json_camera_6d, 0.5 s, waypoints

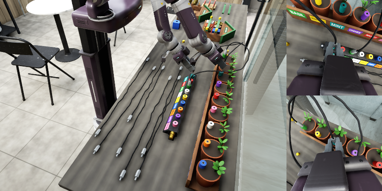R 388 -154 1003, 70 39 60, 24 66 -71, 13. L 259 -149 1088, 68 66 33, -28 65 -71, 13. Base. Camera 742, 0 -73 -69
{"right": {"position": [0.388, -0.154, 1.003], "rotation": [0.675, -0.643, -0.361, 0.244, 0.657, -0.713], "gripper": 0.013}, "left": {"position": [0.259, -0.149, 1.088], "rotation": [0.680, -0.385, -0.624, -0.283, 0.647, -0.708], "gripper": 0.013}, "base": [0.000, 0.000, 0.000]}

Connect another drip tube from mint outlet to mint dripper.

{"right": {"position": [0.387, -0.155, 1.003], "rotation": [0.676, -0.643, -0.360, 0.244, 0.656, -0.715], "gripper": 0.000}, "left": {"position": [0.259, -0.149, 1.091], "rotation": [0.679, -0.383, -0.627, -0.286, 0.648, -0.706], "gripper": 0.000}, "base": [0.000, 0.000, 0.000]}
